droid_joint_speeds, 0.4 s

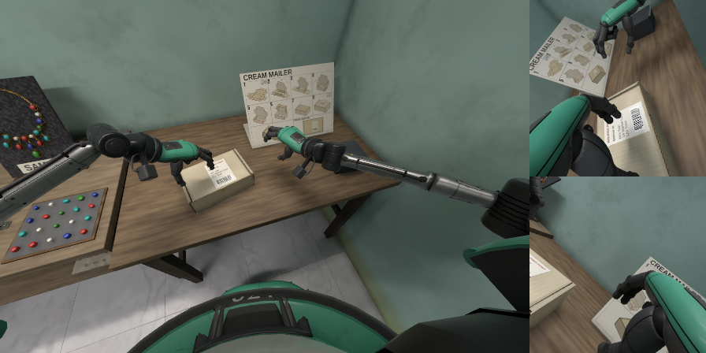R joints 51 56 -73 104 -2 -12 68, 557 -99 138, 47 35 -81, 66 48 58, 63, tips 15 8 124, 24 85 126, 7 86 126, -10 40 66, -22 39 60. L joints 41 60 -46 115 74 -56 -11, 456 153 154, 4 -5 -100, -59 80 -6, 79, tips 15 0 124, 24 -94 125, 6 -94 125, -10 -40 66, -21 -39 60. Torso joints 302. Base. Head -7 49. Camera 106 -9 570, 60 -8 -79, -12 -99 1

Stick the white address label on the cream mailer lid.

[0.00, 0.00, 0.00, 0.00, 0.00, 0.00, 0.00, 0.34, 0.000, 0.000, 0.000, 0.000, 0.000, 0.000, 0.000, 0.000, 0.000, 0.000, 0.000, 0.000, 0.000, 0.000, 0.000, -0.57, 1.13, 0.28, 0.38, 0.58, 0.90, -0.06, 0.17, 0.000, 0.000, 0.000, 0.000, 0.000, 0.000, 0.000, 0.000, 0.000, 0.000, 0.000, 0.000, 0.000, 0.000, 0.000, 0.000, 0.000, 0.000, 0.000, 0.00, 0.00]
